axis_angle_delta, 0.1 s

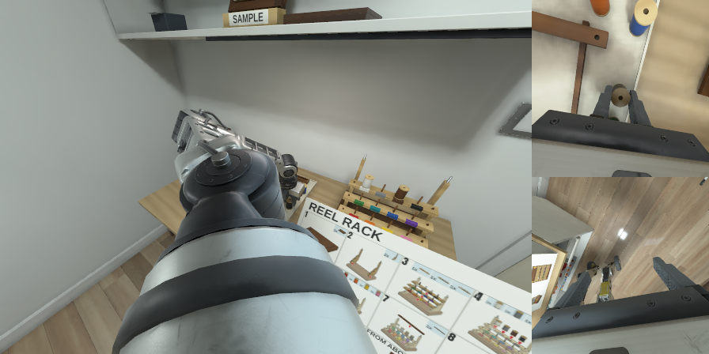R 386 -314 264, 0 0 -100, 0 -100 0, 110. L 242 582 44, 18 18 -97, 71 -71 0, 29. Base. Head 80 37. Camera 55 86 561, 14 79 -60, 98 -17 0

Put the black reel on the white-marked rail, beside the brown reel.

left position: 0.2 -0.1 1.1; gripper: 0.0
base: 0.0 0.0 0.0
head: -0.1 0.0
